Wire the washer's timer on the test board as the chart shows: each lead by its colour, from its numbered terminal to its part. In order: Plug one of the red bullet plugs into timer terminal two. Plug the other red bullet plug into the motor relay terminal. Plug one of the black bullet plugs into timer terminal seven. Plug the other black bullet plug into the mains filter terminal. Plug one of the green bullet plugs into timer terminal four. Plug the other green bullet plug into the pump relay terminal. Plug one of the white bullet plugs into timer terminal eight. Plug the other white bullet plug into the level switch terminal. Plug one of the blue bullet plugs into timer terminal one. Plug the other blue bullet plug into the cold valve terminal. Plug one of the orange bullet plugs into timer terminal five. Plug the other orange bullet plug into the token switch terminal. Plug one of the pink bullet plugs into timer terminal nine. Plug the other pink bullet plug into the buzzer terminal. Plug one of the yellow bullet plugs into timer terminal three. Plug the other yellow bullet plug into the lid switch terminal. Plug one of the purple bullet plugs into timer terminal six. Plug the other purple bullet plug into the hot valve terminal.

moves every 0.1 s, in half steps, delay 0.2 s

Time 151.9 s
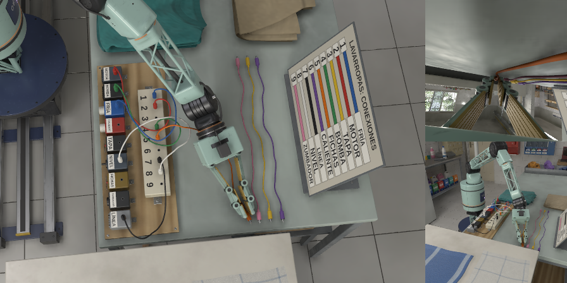C570 R540917346541534416590500544012e440798459

R474432511507514496500
R457428516515526495500
R446436520518534492500
R444444521518536492500
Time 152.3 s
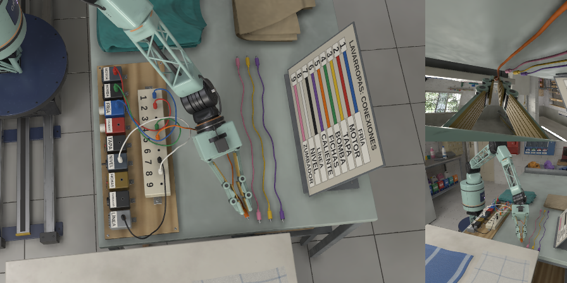C570 R535905348535537414593494536012e437788463

R445454518518534492500
R447462518520534491500
R451468516524534490500
R452472514524532490500
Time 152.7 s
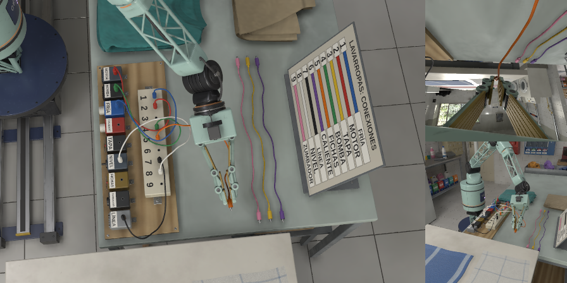C570 R524895352519546413598484513012e433776469

R452474514524530490500
R451478512526530489500
R451482512525528487500
R453484510527528487500
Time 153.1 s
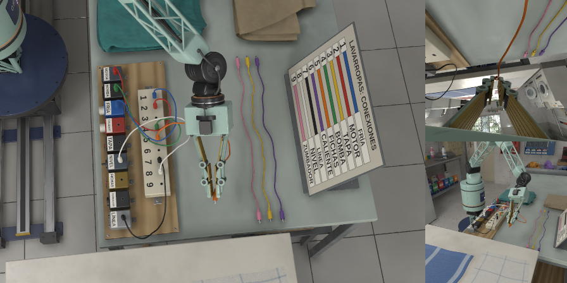C570 R514889355506559419596475489012e428768471

R452486508527526487500
R452488508529526486500
R454488507527526485500
R453488505528524484500
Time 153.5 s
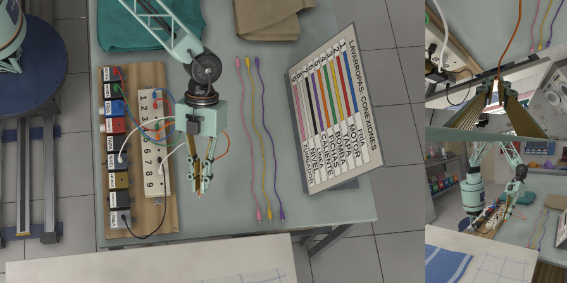C570 R504886357499572431589469466012e421762469

R453492503528524484500
R451490506528524484500
R451492506528522482500
R449492504528522482500
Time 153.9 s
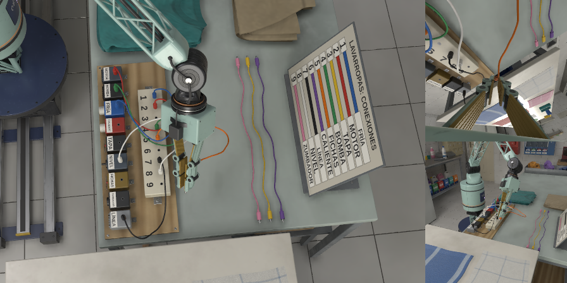C570 R494884359497584445577467446012e413756466

R449492504530522482500
R449492504530522482500
R449492504530522482500
R447492505527522480500
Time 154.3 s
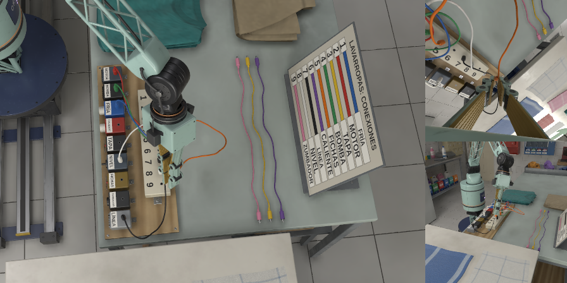C570 R485883360501591459565468431012e405751462

R447496505527522480500
R445494506527522480500
R443496506527522480500
R441496507527522480500
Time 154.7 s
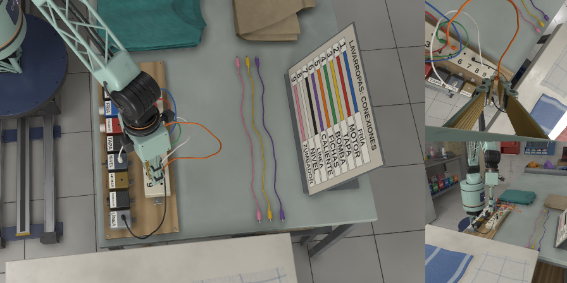C570 R474881361509596475549474417012e394746458

R439498508527522480500
R437500508527524480500
R435506509525524481500
R432508510525524481500
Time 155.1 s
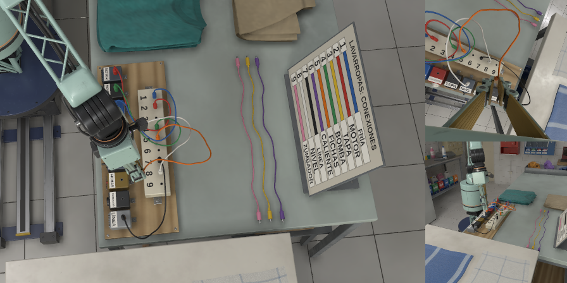C570 R460880363522597491528485405012e379741452

R436518511525522485500
R444526510520518489500
R463526508513510494500
R482514504506504498500
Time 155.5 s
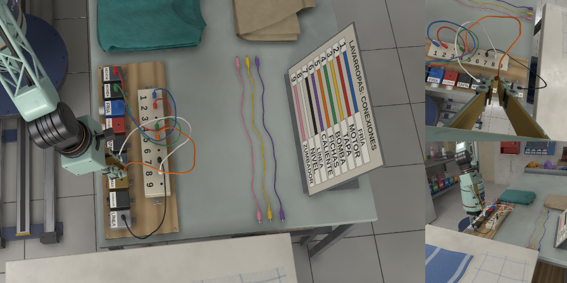C570 R448884366533594502512498401012e368738448

hold
R500500500
hold
hold
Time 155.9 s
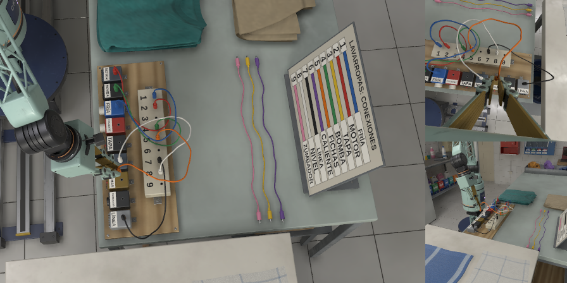C570 R445885366534594504510500401012e367739447

hold
R498502501
hold
hold
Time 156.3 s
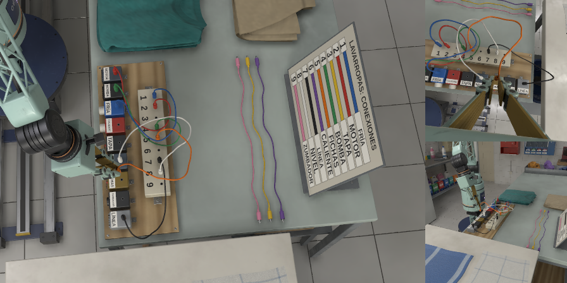C570 R445885366534594503510500401012e367739447

hold
hold
hold
hold
